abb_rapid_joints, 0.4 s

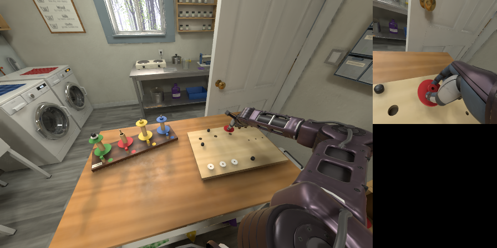R joints 101 91 -118 93 52 -46 92, 450 -549 81, 31 15 -94, 44 -90 0, 8, tips 13 25 104, 13 54 105, 6 37 55, -8 34 50, -18 33 45. Torso joints 638. Base. Head -32 39. Camera 122 -50 550, 65 -41 -63, -53 -85 0
MoveAbsJ [101.4,91.1,-118.0,92.8,51.8,-46.2,92.0], vmax, fine, tool0;
g_MoveTo 7.7;
Set_thumb [13.2,25.0,104.4];
Set_index [13.0,53.7,105.3];
Set_middle [5.5,36.8,55.1];
Set_ring [-8.3,34.2,50.4];
Set_little [-17.8,33.2,45.2];
Set_torso [638.1];
Set_base [0.0,0.0,0.0];
Set_head [-32.2,39.3];

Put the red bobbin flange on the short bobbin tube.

MoveAbsJ [101.1,84.1,-113.8,103.1,48.3,-57.2,101.9], vmax, fine, tool0;
g_MoveTo 0.0;
Set_thumb [14.1,37.5,100.8];
Set_index [14.7,41.7,101.7];
Set_middle [5.5,37.8,52.6];
Set_ring [-8.3,34.7,48.8];
Set_little [-17.6,33.9,43.7];
Set_base [-0.2,-0.2,0.0];
Set_head [-32.1,39.3];
